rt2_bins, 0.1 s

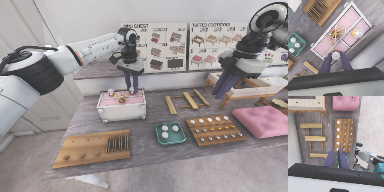R 471 -320 213, 1 0 -100, -100 0 -1, 17. L 584 67 148, 0 0 -100, 52 86 0, 35. Base. Head 0 42. Camera 154 0 489, 74 0 -67, 0 -100 0

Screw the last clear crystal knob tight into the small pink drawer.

0 128 128 128 128 128 128 220 128 128 128 128 128 128 156 128 128 128 128 128
